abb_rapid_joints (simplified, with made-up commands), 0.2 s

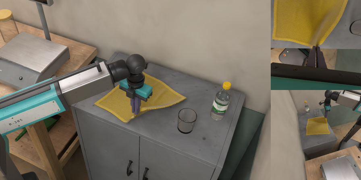R joints 87 99 155 0 -99 -35, 82 -666 126, 0 0 -100, -79 -61 0, 4. Torso joints 645. Camera -663 -414 1106, 64 -22 -73, -32 -95 0
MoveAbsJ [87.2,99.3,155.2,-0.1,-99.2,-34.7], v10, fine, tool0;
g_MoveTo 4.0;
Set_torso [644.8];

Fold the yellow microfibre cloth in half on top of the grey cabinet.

MoveAbsJ [84.3,101.2,130.7,-0.1,-101.1,-32.2], v500, fine, tool0;
g_MoveTo 3.6;
